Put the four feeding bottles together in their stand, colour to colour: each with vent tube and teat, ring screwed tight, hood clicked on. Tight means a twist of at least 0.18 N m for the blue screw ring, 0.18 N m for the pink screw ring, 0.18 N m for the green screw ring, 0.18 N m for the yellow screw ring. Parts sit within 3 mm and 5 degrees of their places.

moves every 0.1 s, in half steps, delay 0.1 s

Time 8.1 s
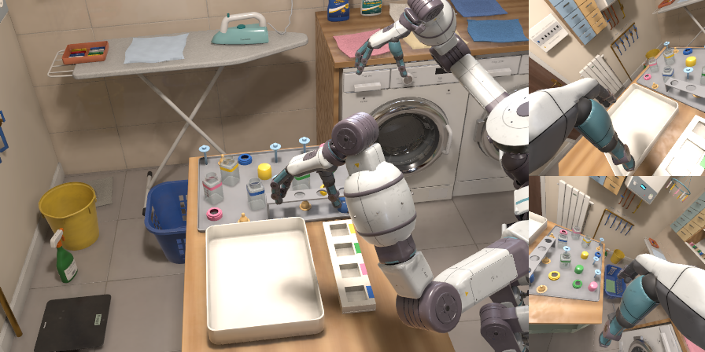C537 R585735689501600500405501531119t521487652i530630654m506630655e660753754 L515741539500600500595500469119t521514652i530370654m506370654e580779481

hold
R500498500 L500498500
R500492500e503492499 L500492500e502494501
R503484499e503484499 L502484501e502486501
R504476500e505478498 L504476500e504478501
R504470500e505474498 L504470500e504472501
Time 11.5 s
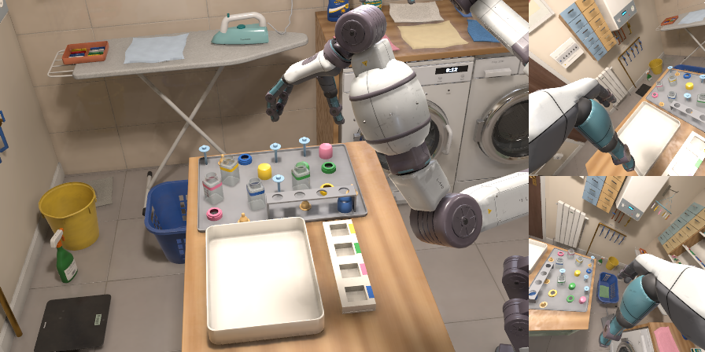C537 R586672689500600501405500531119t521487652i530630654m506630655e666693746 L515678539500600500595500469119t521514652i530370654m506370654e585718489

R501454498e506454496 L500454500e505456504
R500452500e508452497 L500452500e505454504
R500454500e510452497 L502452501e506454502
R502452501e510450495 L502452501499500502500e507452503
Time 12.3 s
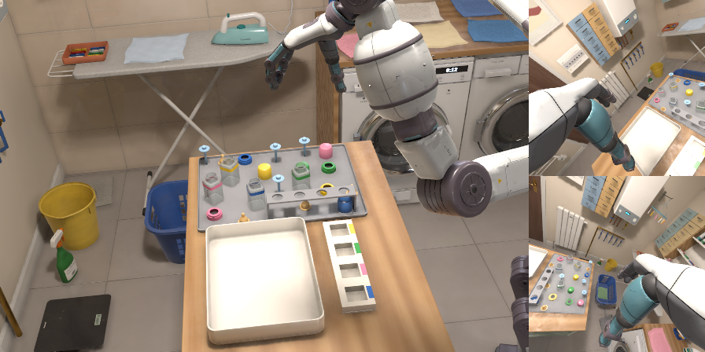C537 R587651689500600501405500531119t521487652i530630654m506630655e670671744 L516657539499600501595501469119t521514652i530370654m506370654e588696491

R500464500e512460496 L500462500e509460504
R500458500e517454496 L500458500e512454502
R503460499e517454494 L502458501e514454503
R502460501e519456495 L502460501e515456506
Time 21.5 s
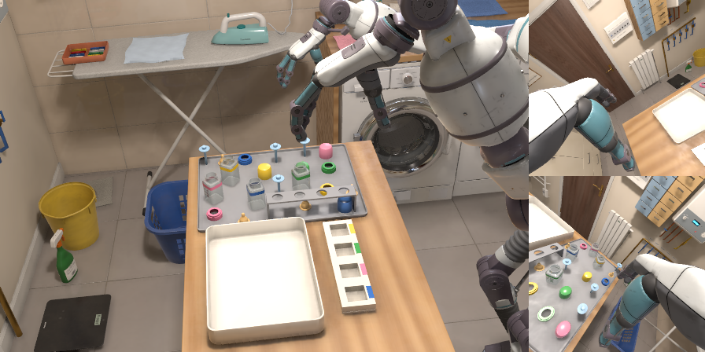C537 R514746691500600500405500468119t521486652i530630654m506630654e635740730 L530642455500600500600500510119t521514652i530370654m506370654e621677445

B527512573
B525511567
B522509559
B518508549
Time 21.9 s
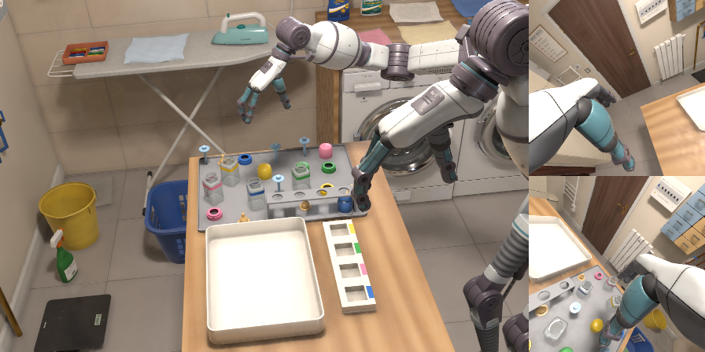C537 R487746645500600500413501450119t521486652i530630654m506630654e597740708 L549642416500600501596500529119t521514652i530370654m506370654e641677426

B514506538
B509504526
B504502513
hold
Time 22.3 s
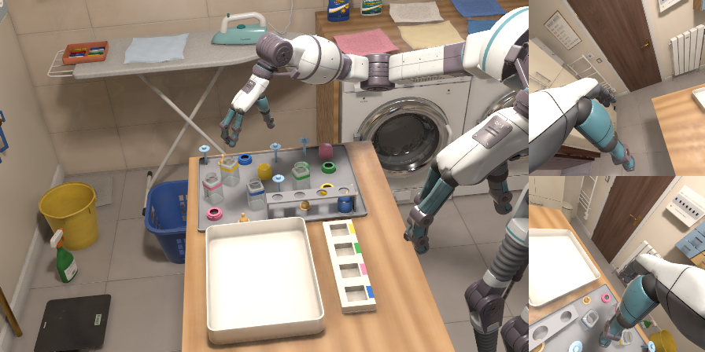C537 R478746624500600501418501443119t521486652i530630654m506630654e584740697 L560642401500600501593500537119t521514652i530370654m506370654e650677419

hold
L502496505
hold
hold
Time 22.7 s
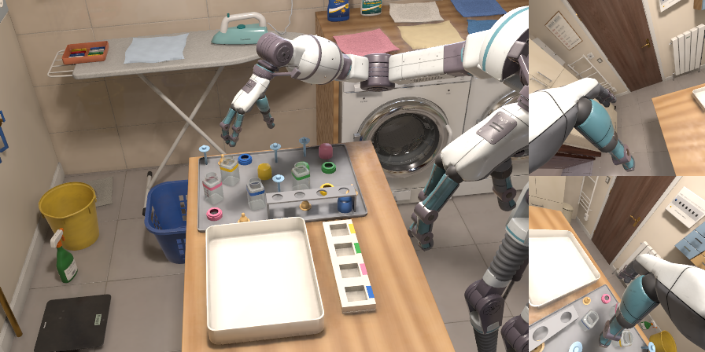C537 R479746625500600500418500443119t521486652i530630654m506630654e584740697 L560641403500600500593500537119t521514652i530370654m506370654e650677419

hold
hold
hold
hold
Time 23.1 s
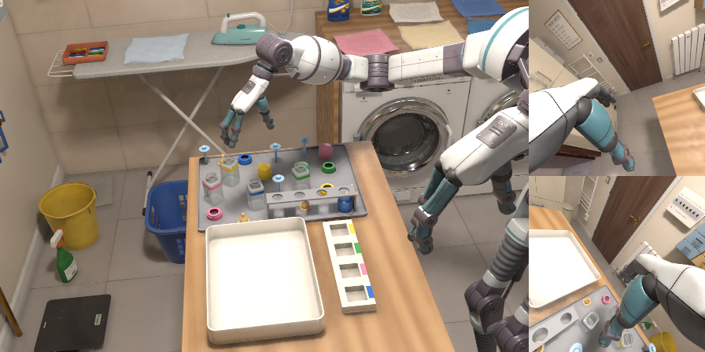C537 R479746625500600500418500443119t521486652i530630654m506630654e584740697 L560642402500600500593500537119t521514652i530370654m506370654e650677419

hold
hold
Ri501500500
Ri502500500m501500500
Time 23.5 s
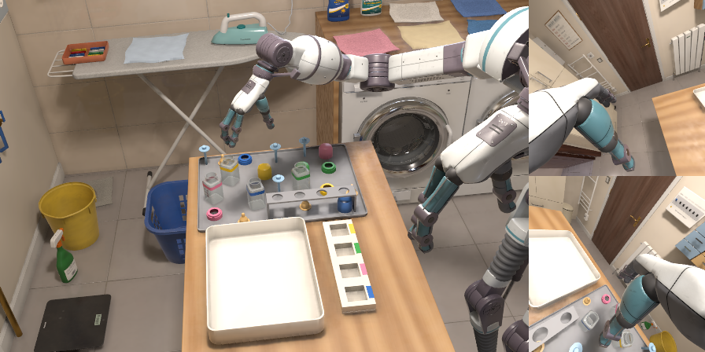C537 R479746625500600500418500443119t521486652i530630654m506630654e584740697 L560642402500600500593500537119t521514652i530370654m506370654e650677419

Ri503500500m502500500
Rm503500500
Ri502500500
hold
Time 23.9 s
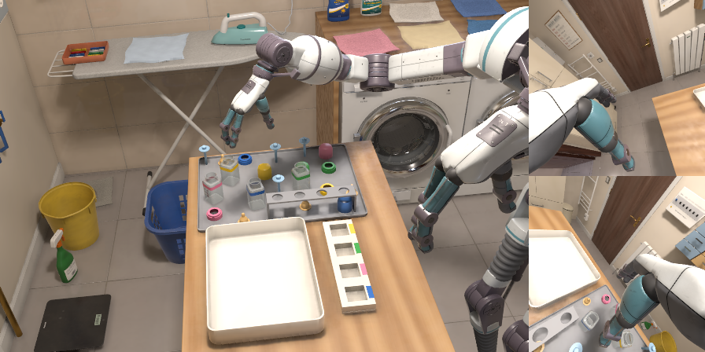C537 R479746625500600500418500443119t521486652i534629654m509630654e584740697 L560642402500600500593500537119t521514652i530370654m506370654e650677419

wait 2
R500518500500496500500t500502501i500495501m500498500 L505520508500504500500e521512489
R499542502500492500500t500505501i500491501m500494500 L512544520500508500500e545524477
R501568503500490500500t500509501i500489500m500491500 L518570526500512500500e573534466
R499580504500486500500t500511501i500490500m500489500 L522586532502514501500e590536462
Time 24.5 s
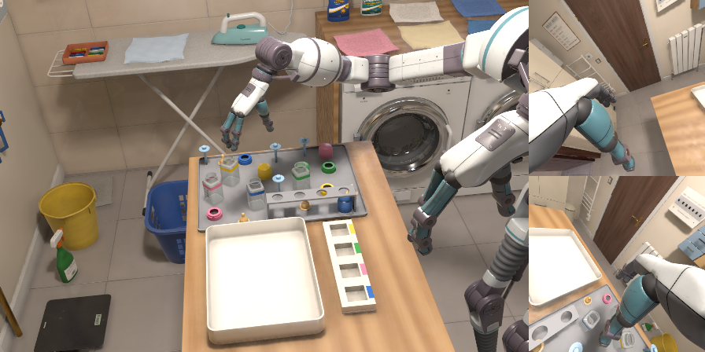C537 R479752625500600500420500440115t522489652i534622655m509627654e586742697 L561648405500600500594500533119t521514652i530370654m506370654e659681415

R499590504500484500500t500512501i500490500m500489500 L525596535502516501500e586544466
R499596504500484500500i500490500m500489500 L524598539503516499500e571556476
R498594506500484500500i500489500m500489500 L523596541503516499500
R498592506501486498500t500501498i500489500m500489500 L521596540503516499500
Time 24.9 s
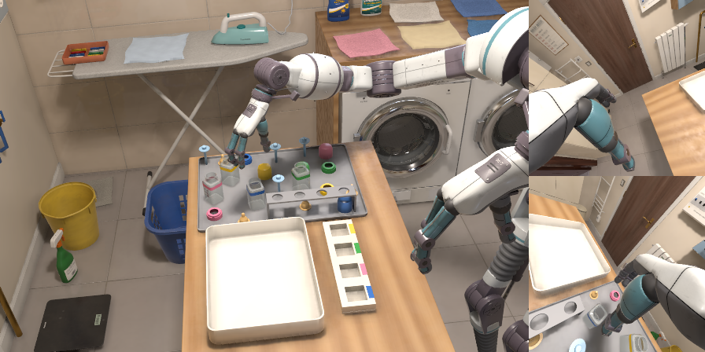C537 R479771626500600500427500431087t522503655i534609655m509613654e590749697 L566667413500600499597500523119t521514652i530370654m506370654e675692409

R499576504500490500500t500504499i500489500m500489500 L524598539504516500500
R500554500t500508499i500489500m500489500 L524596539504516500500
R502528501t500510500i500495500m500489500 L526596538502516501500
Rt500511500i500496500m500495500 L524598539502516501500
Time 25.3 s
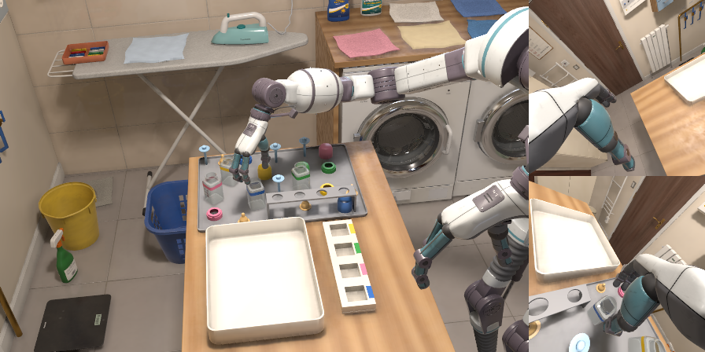C537 R478785627501600500431500427068t522509653i534595655m509599655e593753696 L571687421500600499599500512119t521514652i530370654m506370654e687702407

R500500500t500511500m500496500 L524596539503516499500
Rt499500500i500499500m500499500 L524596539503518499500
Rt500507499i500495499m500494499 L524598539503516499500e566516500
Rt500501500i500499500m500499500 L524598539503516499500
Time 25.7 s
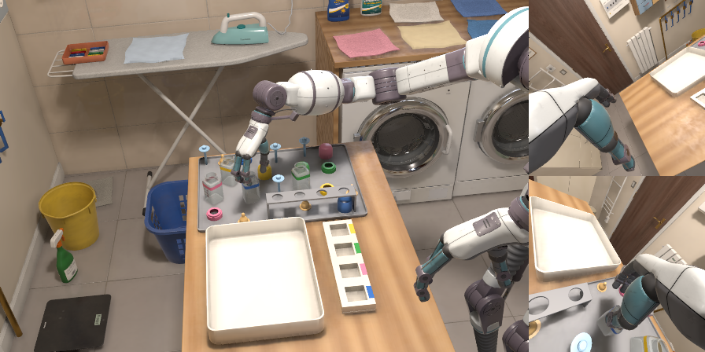C537 R478786627500600500431500427056t521517653i533593655m509594654e593753696 L576707429500600499600500500119t521514652i530370654m506370654e701708407

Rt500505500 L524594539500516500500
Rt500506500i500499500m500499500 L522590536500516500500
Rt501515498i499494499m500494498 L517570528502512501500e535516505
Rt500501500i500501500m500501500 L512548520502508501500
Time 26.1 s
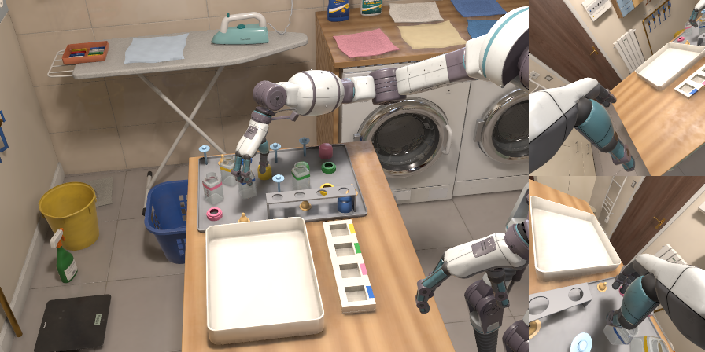C537 R479785627500600500431500427047t522524653i533591654m509591654e593753696 L581726437500600499599500488119t521514652i530370654m506370654e711710408

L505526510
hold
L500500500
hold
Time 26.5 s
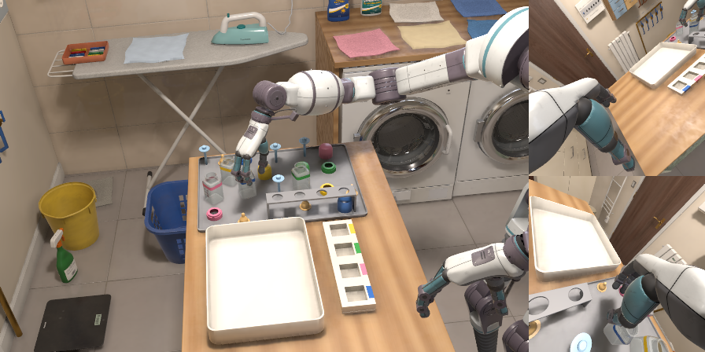C537 R478785627500600500431500427048t521523653i533592654m509593654e593753696 L582731439500600500599500486119t521514652i530370654m506370654e713711408

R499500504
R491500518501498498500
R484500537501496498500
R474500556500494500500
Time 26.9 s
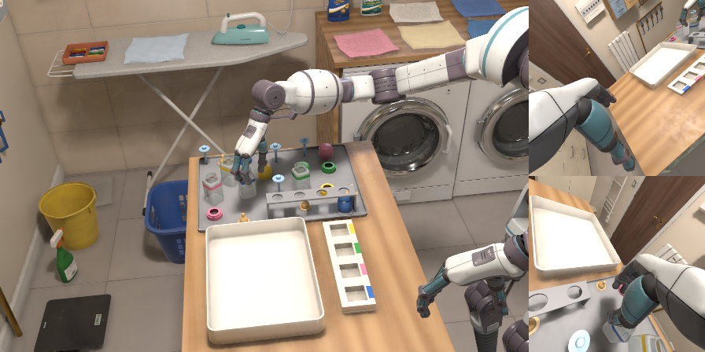C537 R477785630501600500432501426049t521523653i533592654m509593654e592751696 L582731439500600500599500486119t521514652i530370654m506370654e713711408

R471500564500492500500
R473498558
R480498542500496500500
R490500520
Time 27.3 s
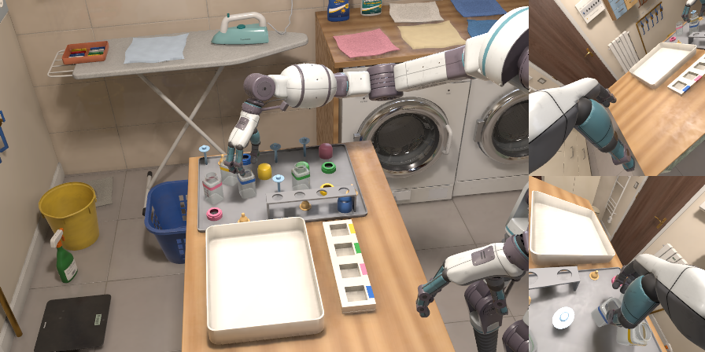C537 R471785642501600500436501423049t521523653i533592654m509593654e590749697 L582730439500600500599500486119t521514652i530370654m506370654e713711408

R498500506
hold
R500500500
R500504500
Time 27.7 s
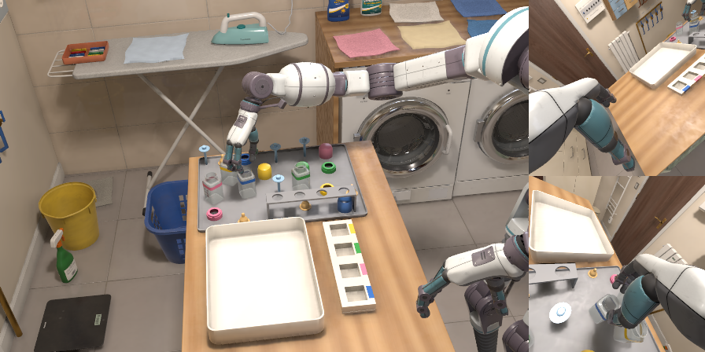C537 R471785643501600500436501423049t521523653i533592654m509593654e590748697 L582730439500600500599500486119t521514652i530370654m506370654e713711408

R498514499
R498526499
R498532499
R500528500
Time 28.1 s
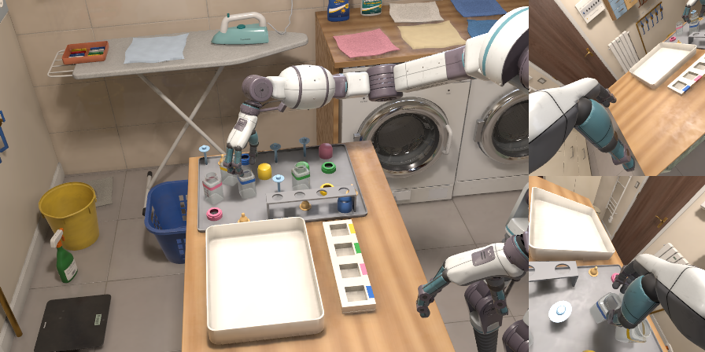C537 R471789643501600500436501423049t521523653i533592654m509593654e590749696 L582731439500600500599500486119t521514652i530370654m506370654e713711408

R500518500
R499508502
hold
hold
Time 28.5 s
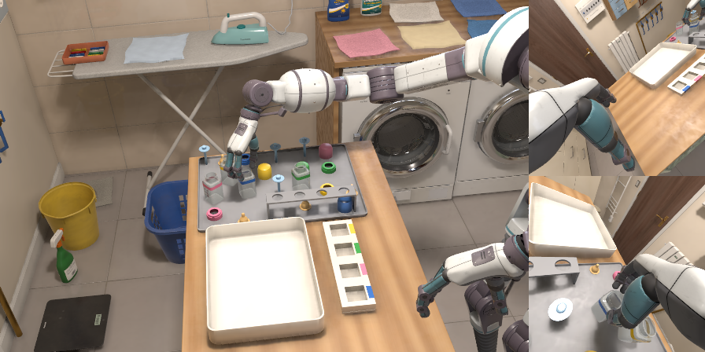C537 R471792643501600500436501423049t521523653i533592654m509593654e591751696 L582730439500600500599500486119t521514652i530370654m506370654e713711408

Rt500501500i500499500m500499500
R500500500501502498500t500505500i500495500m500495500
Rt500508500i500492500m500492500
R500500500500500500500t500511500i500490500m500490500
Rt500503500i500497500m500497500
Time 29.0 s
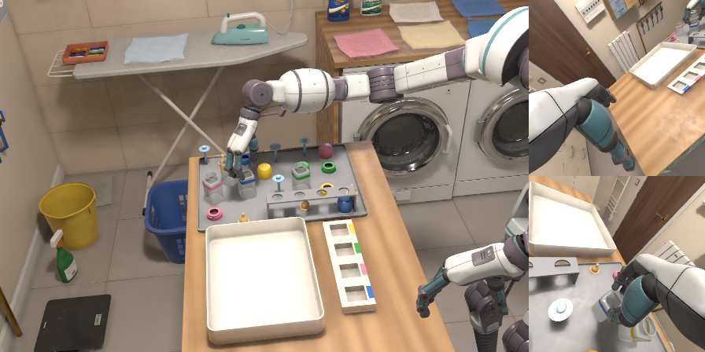C537 R471792643502600500435501424035t521530653i533585655m509586654e591751696 L582731439500600500599500486119t521514652i530370654m506370654e713711408

Rt500503499i500499499m500499499
Rt501510498i499497499m500496498
Rt501515496i499494498m500493497
R500496500
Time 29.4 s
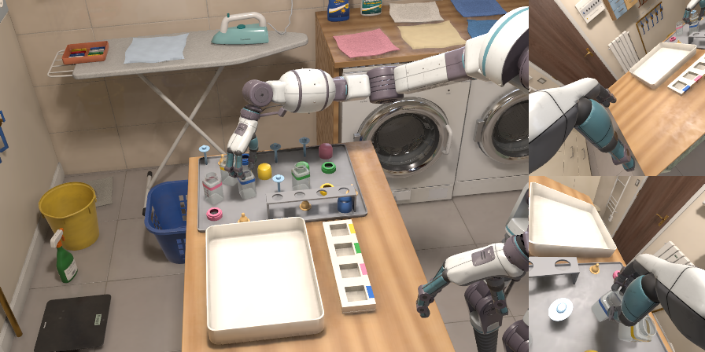C537 R471792643502600500436501424033t522531653i533585654m509586654e591751696 L582731439500600500599500486119t521514652i530370654m506370654e713711408

R500482500t501515497i499492499m500491498
R500464500t501514497m500491497
R500456500
R500462500
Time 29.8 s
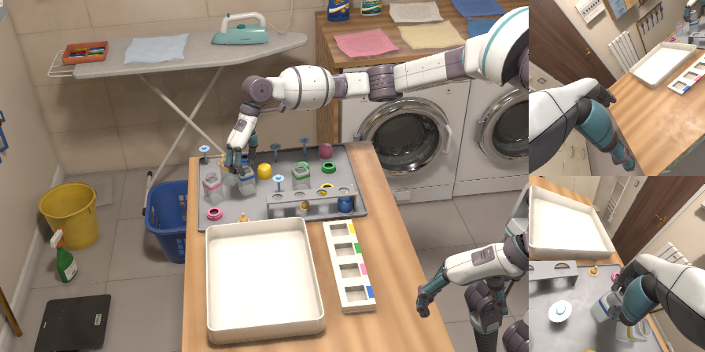C537 R471786643501600500435501424032t521532653i533584655m509585654e590749697 L582730439500600500599500486119t521514652i530370654m506370654e713711408

R500480500
R500494500
hold
hold
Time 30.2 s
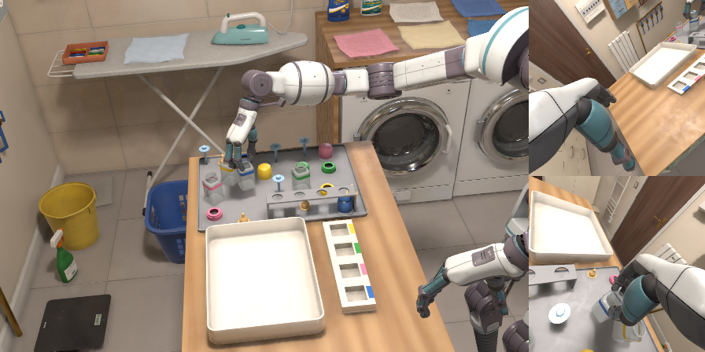C537 R471784643502600500436501424032t521532653i533584655m509585654e589748697 L582731439500600500599500486119t521514652i530370654m506370654e713711408

R511478483
R523458464500502500500
R534442445500504500500
R544442431500504500500
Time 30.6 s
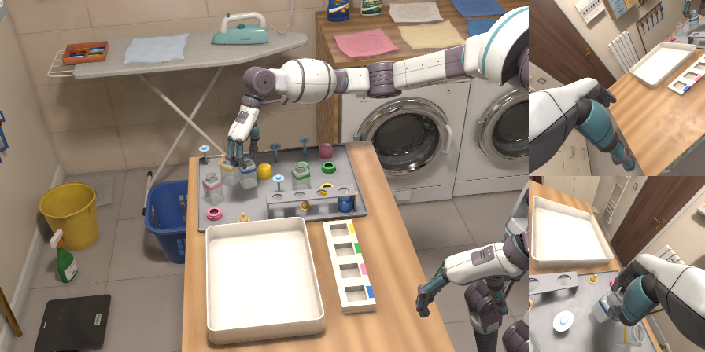C537 R475776636502600500434501425032t521532653i533584655m509585654e590747698 L582730439500600500599500486119t521514652i530370654m506370654e713711408

R550446421500506500500
R552458415498506499500
R555476412498506499500
R556490410498506499500
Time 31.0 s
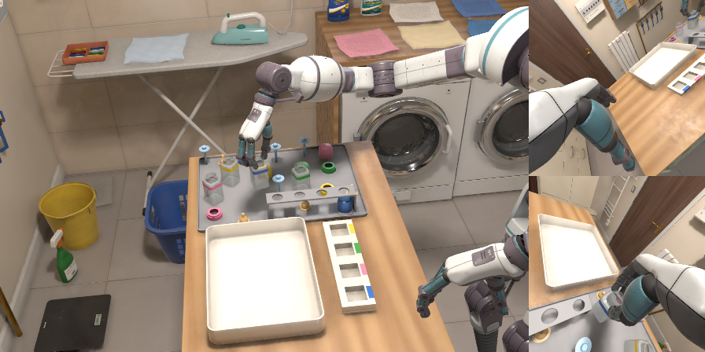C537 R484768621501600500432501427032t521532653i533584655m509585654e590747698 L582731439500600500599500486119t521514652i530370654m506370654e713711408

R557498408498506499500
R557500406498506499500
R557502406498506499500
R555504406498506499500
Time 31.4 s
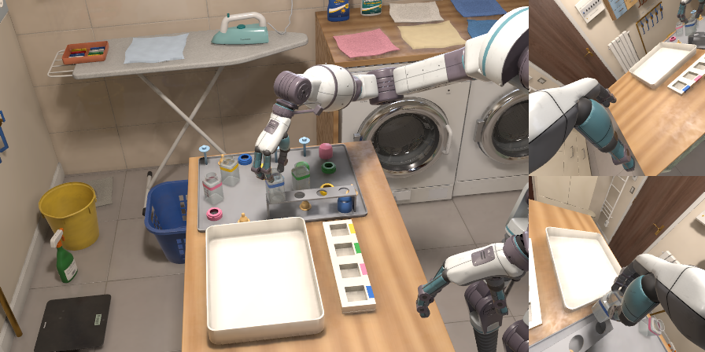C537 R498767599501600499428500431032t521532653i533584655m509585654e590753693 L582730439500600500599500486119t521514652i530370654m506370654e712711408

R555506407498506499500
R557506408500506500500t503514497m499493498
R557508408499506502500
R557506406499506502500
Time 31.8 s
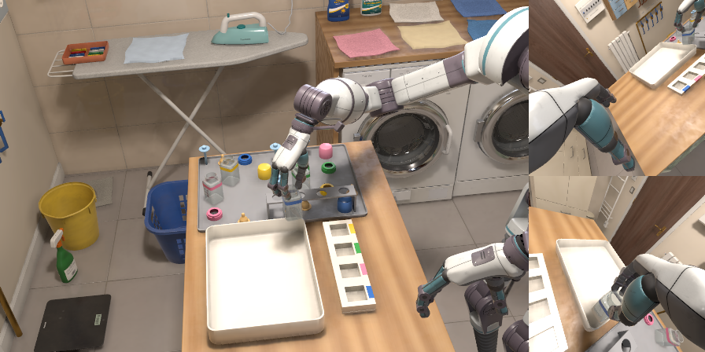C537 R510769579501600499424500435032t522532653i533584655m508584654e588759684 L582730439500600500599500486119t521514652i530370654m506370654e712711408

R557506406500506500500
R555506407500506500500
R555508407498506499500
R557508406498506499500
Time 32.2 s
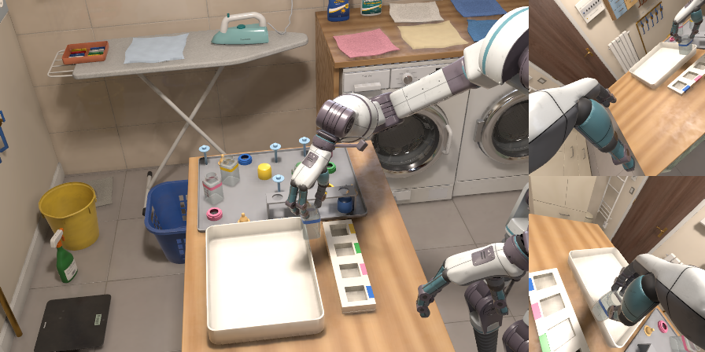C537 R522770560500600498421499438032t522532653i533584655m508584654e585766670 L582731439500600500599500486119t521514652i530370654m506370654e712711408

R557510406500506500500
R557516408499506502500
R554522409499506502500
R554528409500506500500t500514497i500492498m500494499
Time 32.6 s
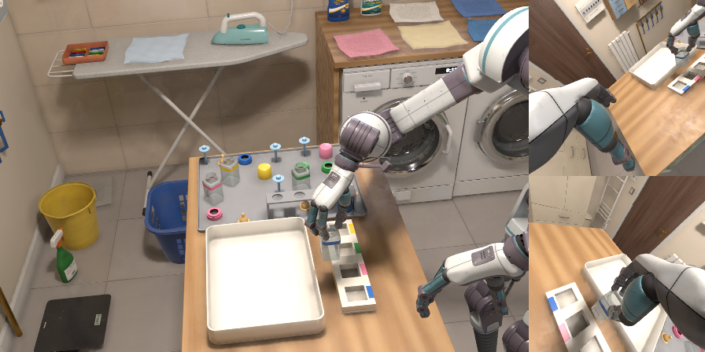C537 R533773540500600498418499442032t522532653i533584655m508584654e584773654 L582731439500600500599500486119t521514652i530370654m506370654e712711408

R553532411500506500500
R551536417500506500500
R540538436
R527536459499502502500
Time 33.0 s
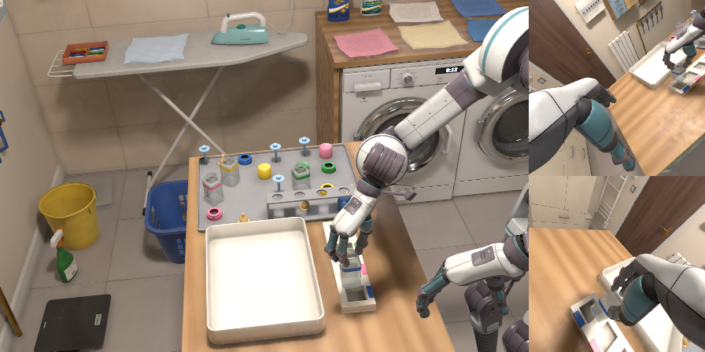C537 R544781523500600498416499445032t521532653i534584655m508584655e587779639 L582731439500600500599500486119t521514652i530370654m506370654e712711408

R511524483
R504510495
hold
hold
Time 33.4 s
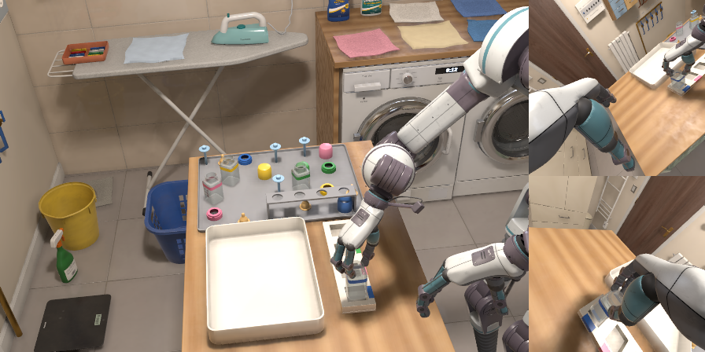C537 R545784521499600498416498446032t521532653i534584655m508584655e588781637 L582730439500600500599500486119t521514652i530370654m506370654e713711408

hold
hold
R503500503504502501500
R504502506505504504500
R504500506
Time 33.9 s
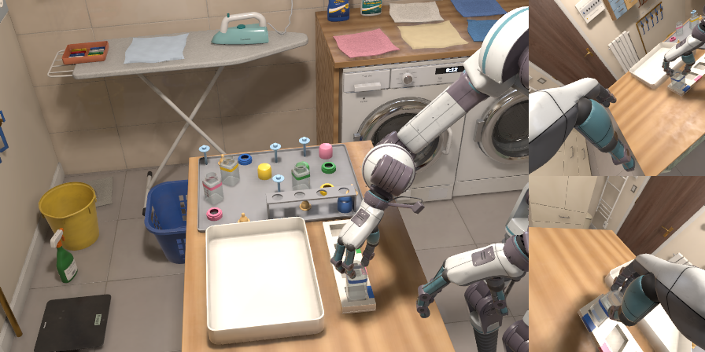C537 R545784521498600499415498447032t521532653i534584655m508584655e588781637 L582731439500600500599500486119t521514652i530370654m506370654e713711408

R501500503
hold
hold
hold
R503508499502500501500
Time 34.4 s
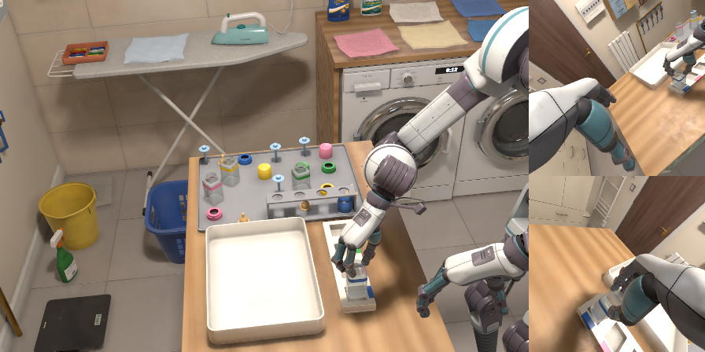C537 R546784522497600500415498447032t521532653i534584655m508584655e588781637 L582731439500600500599500486119t521514652i530370654m506370654e713711408

R503518499
R502524501502498501500
R500524500t503514497i498492498
R498524499
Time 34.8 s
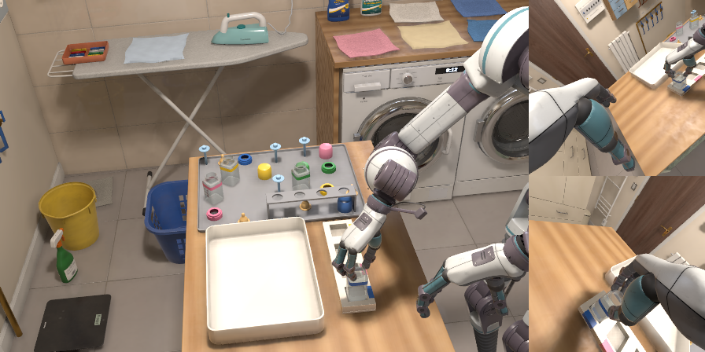C537 R546788522497600501416498447032t521532653i534584655m508584655e590782638 L582731439500600500599500486119t521514652i530370654m506370654e713711408

R498522499
R500512500
hold
hold
